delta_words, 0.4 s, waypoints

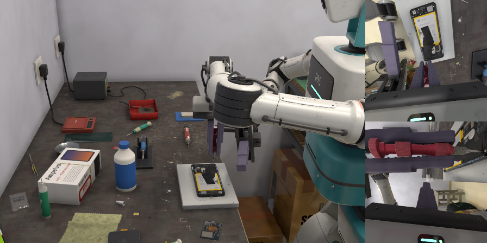R 162 560 978, -19 5 -98, 17 99 2, 0. L 98 573 1090, 0 99 13, -100 0 2, 11. Base. Camera 646, 0 41 91, 100 -1 0

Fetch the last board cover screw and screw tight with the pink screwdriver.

R right 0 tipaway 0 open 1 L left 3 down 3 away 2 cw 54 close 11 B500500500
